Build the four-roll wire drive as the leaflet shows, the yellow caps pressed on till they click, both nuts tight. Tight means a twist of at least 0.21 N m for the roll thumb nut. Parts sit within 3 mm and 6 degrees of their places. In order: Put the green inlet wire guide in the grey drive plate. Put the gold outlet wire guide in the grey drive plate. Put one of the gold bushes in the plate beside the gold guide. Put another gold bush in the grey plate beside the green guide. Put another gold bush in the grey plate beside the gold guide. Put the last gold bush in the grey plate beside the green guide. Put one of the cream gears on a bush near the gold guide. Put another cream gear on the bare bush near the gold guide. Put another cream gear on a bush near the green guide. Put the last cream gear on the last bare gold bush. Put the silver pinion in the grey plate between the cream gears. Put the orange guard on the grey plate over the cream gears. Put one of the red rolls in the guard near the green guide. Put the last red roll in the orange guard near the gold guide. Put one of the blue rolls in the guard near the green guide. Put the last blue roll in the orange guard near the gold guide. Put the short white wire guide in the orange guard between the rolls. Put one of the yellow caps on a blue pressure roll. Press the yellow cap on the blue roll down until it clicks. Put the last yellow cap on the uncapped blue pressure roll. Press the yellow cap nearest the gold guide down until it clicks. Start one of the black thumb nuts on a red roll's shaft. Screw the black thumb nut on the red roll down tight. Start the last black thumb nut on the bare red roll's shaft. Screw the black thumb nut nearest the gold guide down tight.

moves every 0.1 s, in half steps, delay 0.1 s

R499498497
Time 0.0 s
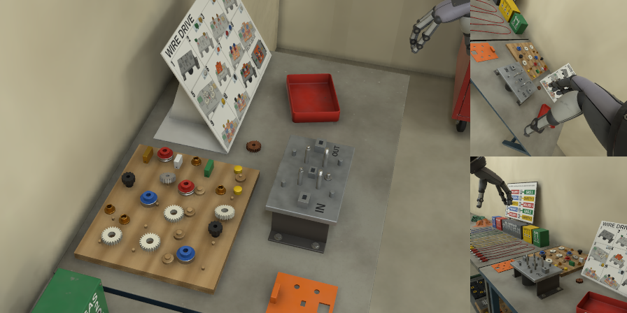C545 R595671492500600500401500513081t513490603i518589604m503590605r489590602e593610425

R498500499
R496504503503498499500
R492510511507496495500e499502506
R483518523511494492500e498504508
R474524531516490488500e496506512
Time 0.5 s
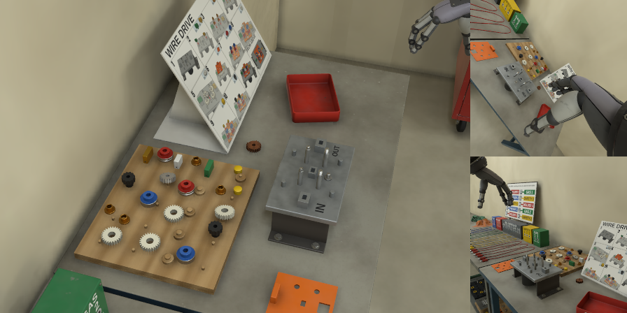C545 R595672493501600501401501512081t513490603i518589604m503590605r489590602e593611426

R464532542521488486500e494508515
R453538550525484484500e492510519
R439546558529482484500e493512521
R426550562535478485500e491514525
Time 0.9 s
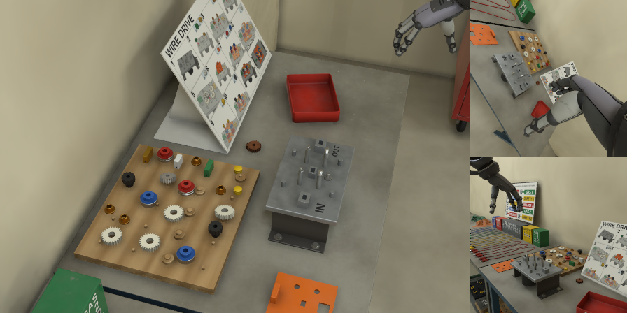C545 R589677501509599513400508505081t513490603i518589604m503590605r489590602e592612428

R411552563539476487500e491514525
R394550561542474489500e490516527
R377548556546474491500e490518527
R362544550550476495500e489520528
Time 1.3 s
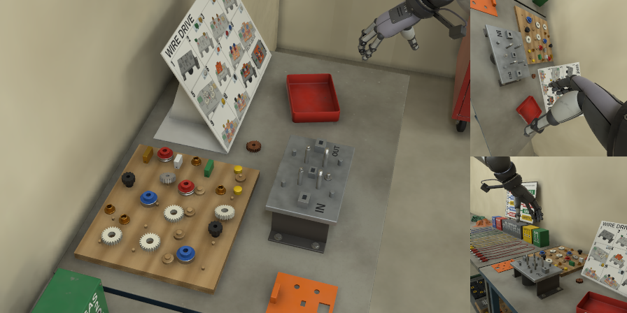C545 R574686513514592535402517494081t513490603i518589604m503590605r489590602e590615433

R349536539552478501500e491520529
R340524527552482505500e493522530
R336510514550488509500e493522530
R336492500548496512500e495524531
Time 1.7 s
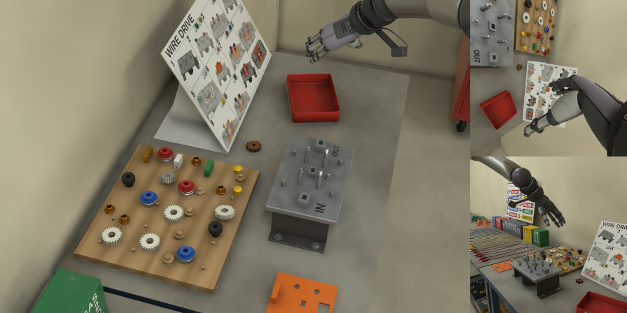C545 R548693522509577563404522486081t513490603i518589604m503590605r489590602e588619438

R346476487546504516500e496522532
R359460479541512517500e498522533
R378450468531520519500e499524536
R399448459517528518500e497528535
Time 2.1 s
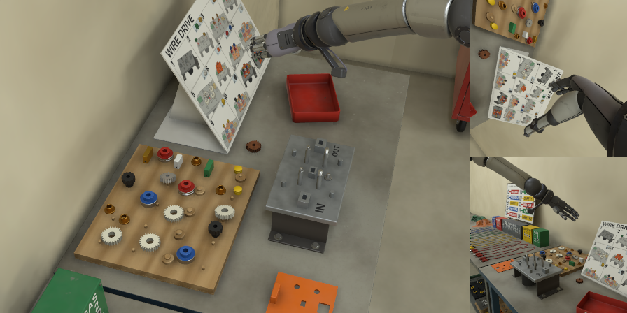C545 R523692523504560580402519491081t513490603i518589604m503590605r489590602e586623443

R421460448501530519500e495532531
R441480436486530517500e496530529
R453502427471524516500e496532532
R460516419457520516500e498534533
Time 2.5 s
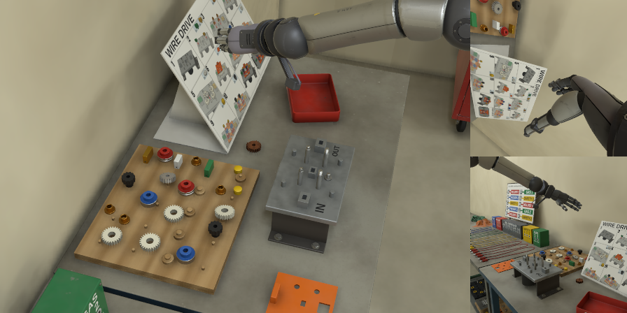C545 R505684514513555582401507511081t513490603i518589604m503590605r489590602e586628449

R463522417449514515500e500536534
R469520419445512518500e503534533
R472512426445510518500e505534532
R479502434448508517500e506530531
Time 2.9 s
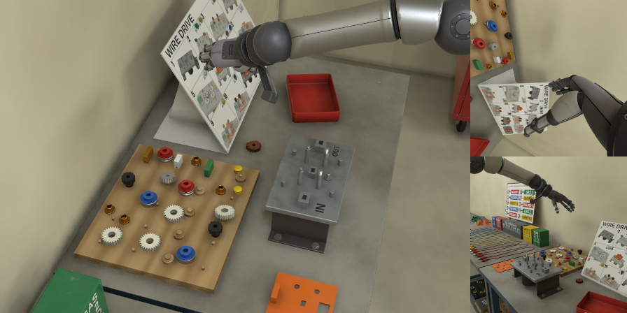C545 R498688499515577561402502520081t513490603i518589604m503590605r489590602e586634454

R483492443449508515500e510528528
R489486453451508515500e511524526
R492482464456508515500e509522525
R496478473461508513500e511518522
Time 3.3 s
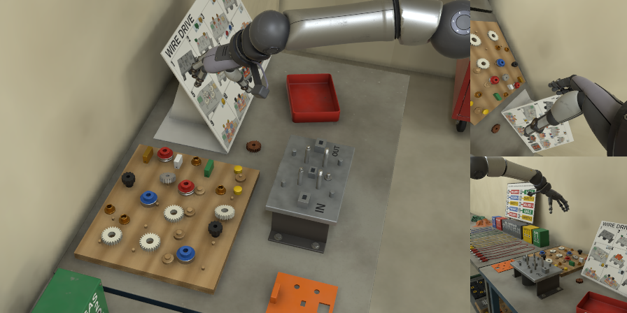C545 R494689488509594533403500526081t513490603i518589604m503590605r489590602e587639459

R500476479465506511500e510518519
R501476485470506509500e509516516
R502478488476504507500e509514514
R504482493481504506500e505510512
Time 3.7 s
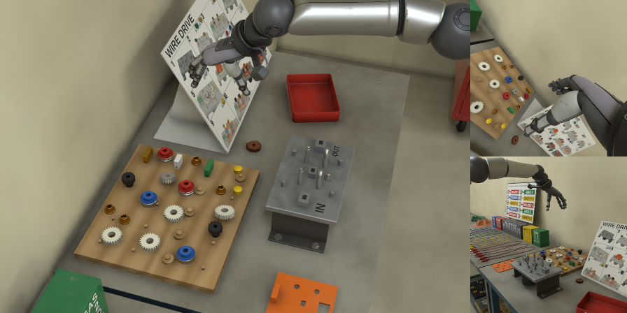C545 R493685483503599511405500530081t513490603i518589604m503590605r489590602e588642463

R503486495486502504500
R504490497492502502500
R502494496495500502500
hold
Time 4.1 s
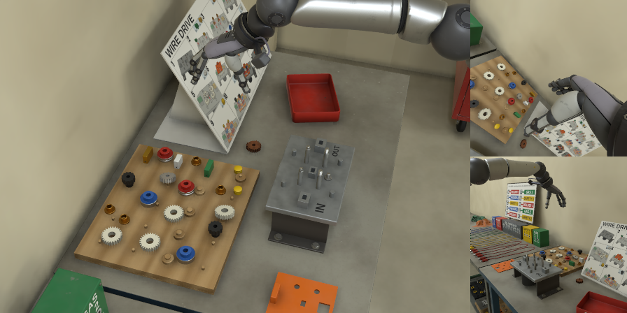C545 R493683483500600501405500532081t513490603i518589604m503590605r489590602e589644464

hold
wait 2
R502496496
R503496495
R504494493
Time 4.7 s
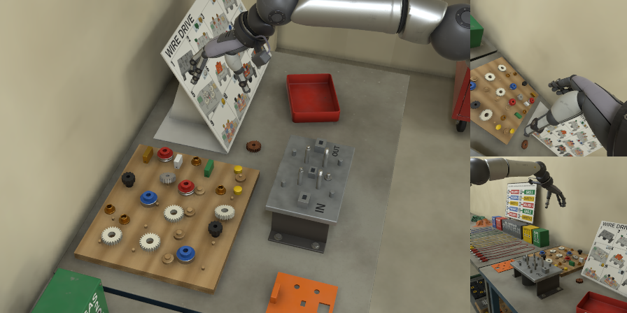C545 R493683482500600500405500531081t513490603i518589604m503590605r489590602e589644464

R505496496
hold
hold
hold
hold
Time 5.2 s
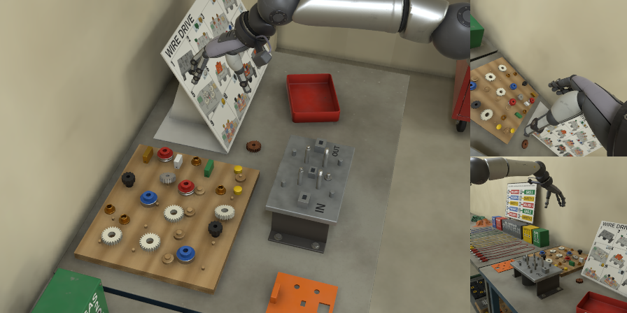C545 R493683482500600500405500531081t513490603i518589604m503590605r489590602e590643465

B505493501
B514481503
B522469506
B526464507
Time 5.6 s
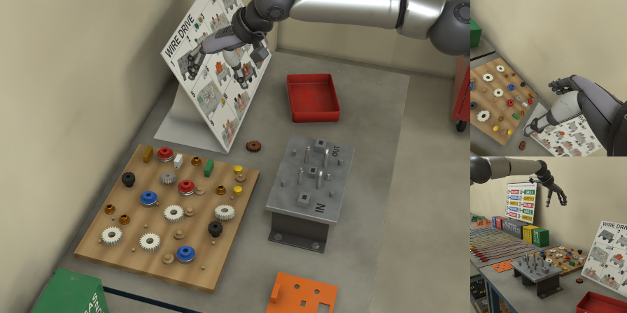C545 R491681485500600500405500531081t513490603i518589604m503590605r489590602e588643468

B524467506
B516478504
R506490485
hold
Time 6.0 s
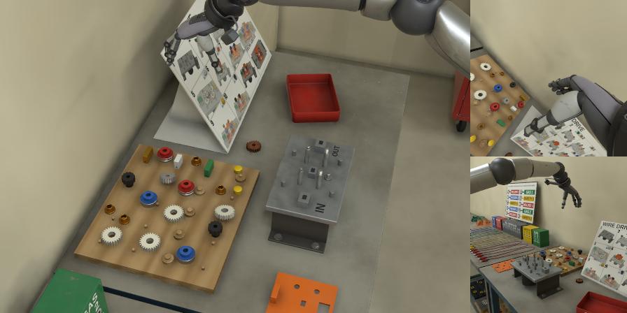C545 R480684499501600499404501529081t513490603i518589604m503590605r489590602e578643481

hold
hold
hold
hold
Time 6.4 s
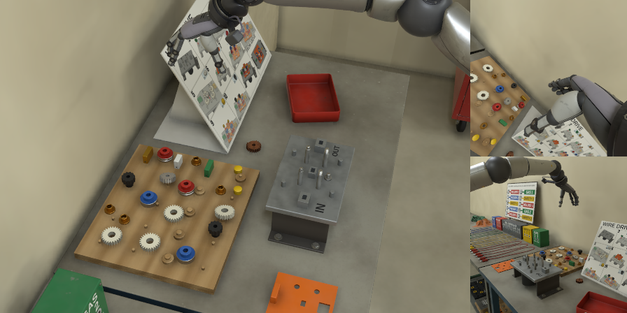C545 R482682496500600500404500529081t513490603i518589604m503590605r489590602e578643481

hold
hold
R505498496
R503508499e500510500
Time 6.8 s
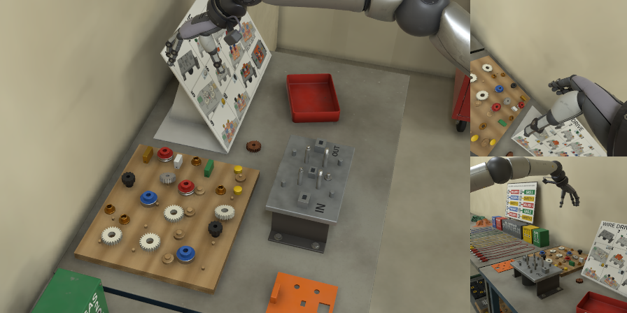C545 R481682496500600500404500529081t513490603i518589604m503590605r489590602e578643481

R502522501e500524500
R501534498e498538499
R502548496e499548502
R502560496e501554503
